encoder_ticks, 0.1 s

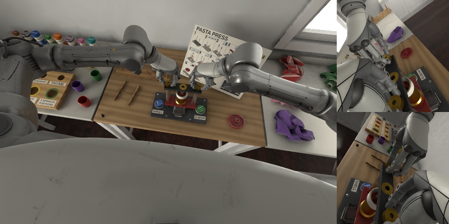R joints 42 51 -60 130 53 -60 14, 494 -73 1048, -1 0 -100, 37 93 -1, 20, tips 16 33 133, 25 68 135, 7 70 135, -11 46 60. L joints 50 53 -66 127 66 -53 -2, 496 70 1047, 1 1 -100, -14 99 1, 20, tips 16 -33 134, 26 -71 136, 6 -69 135, -11 -46 61. Torso joints 905. Base. Head 9 66. Camera 115 9 1580, 40 6 -91, 15 -99 0
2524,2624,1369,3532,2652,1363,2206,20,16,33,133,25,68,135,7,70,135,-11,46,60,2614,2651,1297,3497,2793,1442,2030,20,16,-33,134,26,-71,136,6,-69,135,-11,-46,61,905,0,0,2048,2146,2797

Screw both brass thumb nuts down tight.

2442,2543,1385,3572,2372,1182,2539,5,17,54,126,24,58,132,6,60,131,-11,46,60,2707,2626,1282,3393,3119,1387,1592,5,16,-44,131,25,-62,134,7,-65,133,-11,-46,60,906,0,0,2048,2146,2797
